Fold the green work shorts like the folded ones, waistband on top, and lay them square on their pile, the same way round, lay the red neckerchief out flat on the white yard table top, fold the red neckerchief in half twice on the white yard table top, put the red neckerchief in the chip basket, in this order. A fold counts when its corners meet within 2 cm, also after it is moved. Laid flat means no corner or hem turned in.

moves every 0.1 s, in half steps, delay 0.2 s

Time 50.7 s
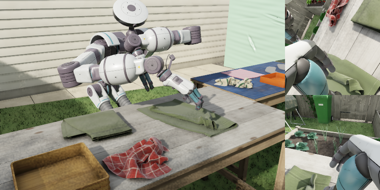C519 R555603524546585527552498415050t521523653i529593654m506593654e408578567 L503603595532593518479489597051t522478653i530406655m506407654e581544670

R545506537487492515500t500489500i500510500m500510500 L588494538493504517500e591528589
R545510540486492517500t500489500i500511500m500511500e553490491 L594494540492504519500e597528605
R544510538487494518500t500489500i500511500m500511500e555486492 L594496540492506519500e593534615
R543508536486494520500t500489500i500511500m500511500 L593496539491506520500e587538623
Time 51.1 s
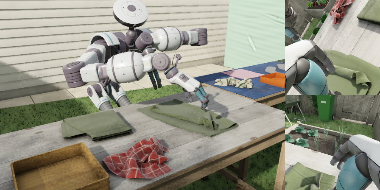C519 R562604530538590522556497417069t521513653i529603655m506603654e414577566 L517603601524596513482491598051t522478653i530406655m506407654e595548682

R542516537486492520500t500488500i500511500m500511500 L594500540491506520500
R542516535484490518500t500488500i500511500m500511500 L595500538489506522500
R540520533486492520500t500490500i500509500m500511500 L595502538491506520500
R540520531487492518500t500490499i500509500m500511500 L595502535493504517500e545538620
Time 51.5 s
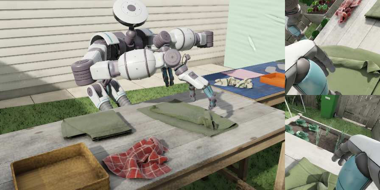C519 R570607537525596515560497420097t521499653i530617655m505617655e425575565 L535602608511599505488496599051t522478653i530406655m506407654e612556706

R537522531488492516500t501493499i500507499m500508500 L593504534495506511500e533524609
R534528529491492513500i500505499 L592506533498506506500
R534532529492494511500 L590510532499506502500
R533538526492494511500t500499500 L591516530500506500500
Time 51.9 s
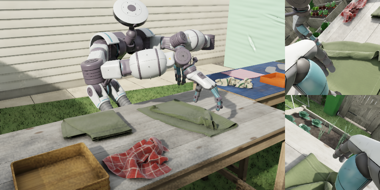C519 R577611543513599508565498424119t521487652i530629654m505629655e437574565 L554603615501600500492500600051t522478653i530406655m506407654e622564730

R533540523492494511500e544502504 L588524531500506500500
R528540520493494510500e538502505 L582524526500506500500e509514570
R523538516494494508500 L570522523500504500500e503510554
R516530512495496507500 L553518515500504500500e501506537
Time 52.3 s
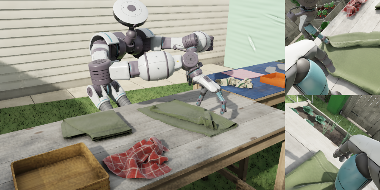C519 R583619548505600503568499427119t522486652i530630653m505630655e446575565 L572606621500600500497500600051t522478653i530406655m506407654e625569747

R510522507497498505500 L535516510
R504512505 L519508504
L506502502
R500500500
